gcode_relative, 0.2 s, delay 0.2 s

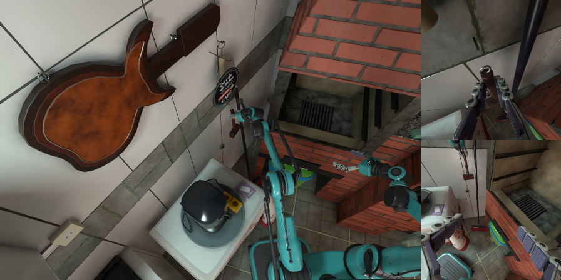R 504 -225 1185, 69 36 -63, 40 -91 -8, 116. L 916 262 1109, 59 36 -73, 55 -84 3, 20. Camera 57 427 2293, 51 0 -86, -12 -99 -7

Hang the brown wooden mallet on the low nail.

T2 G91 G1 X3.6 Y2.7 Z8.8 A0.0 B0.0 C0.0 S0.0
